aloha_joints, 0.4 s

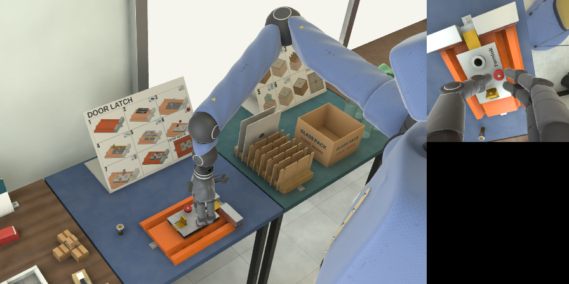R joints 97 29 -116 119 -68 -6 38, 609 -89 72, 0 -1 -100, -76 65 -1, 22, tips 0 -23 176, 15 21 178, -15 22 178. Torso joints 803. Base. Camera 73 862 1283, 37 -68 -64, -85 -52 7
[1.687, 0.497, -2.024, 2.077, -1.187, -0.102, 0.671, 0.14, 0.000, -0.023, 0.176, 0.015, 0.021, 0.178, -0.015, 0.022, 0.178, 0.803, 0.000, 0.000, 0.000]

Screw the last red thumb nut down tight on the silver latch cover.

[1.716, 0.478, -2.080, 2.076, -1.131, -0.102, -0.102, 0.14, 0.000, -0.023, 0.176, 0.015, 0.021, 0.178, -0.015, 0.022, 0.178, 0.809, 0.000, 0.000, 0.000]
